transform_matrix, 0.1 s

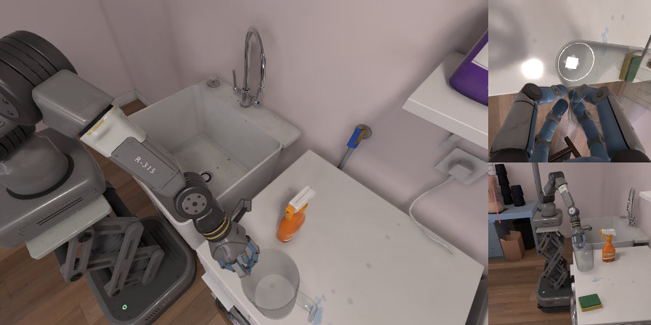R 250 -501 418, 11 -54 -84, -56 -73 39, 10, tips 0 -14 122, 8 0 119, 0 9 120, -12 0 121. Camera 141 -583 968, 44 42 -79, 71 -70 3
matrix: 0.818 -0.564 0.108 0.250 -0.430 -0.726 -0.536 -0.501 0.381 0.393 -0.837 0.418; gripper: 0.010; thumb: 0.000 -0.014 0.122; index: 0.008 0.000 0.119; middle: 0.000 0.009 0.120; ring: -0.012 0.000 0.121

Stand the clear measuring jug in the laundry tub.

matrix: 0.818 -0.565 0.109 0.249 -0.429 -0.725 -0.539 -0.501 0.383 0.394 -0.835 0.421; gripper: 0.000; thumb: -0.001 -0.002 0.116; index: 0.006 -0.003 0.119; middle: -0.004 0.002 0.116; ring: 0.003 -0.003 0.112
